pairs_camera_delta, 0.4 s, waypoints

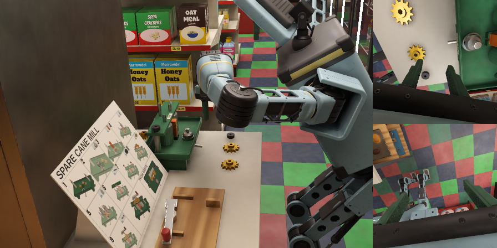R 301 -389 1774, 7 90 44, 18 -44 88, 110. L 95 -20 1450, 7 90 43, -83 -19 53, 47. Base. Camera 741, -7 -90 -44

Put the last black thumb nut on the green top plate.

R: position x=+0 y=+0 z=+0 | L: position x=+69 y=+17 z=+90 rotation rx=+0.1 ry=-5.1 rz=-2.4 | base forward=+0 left=+0 turn_left=+0.0
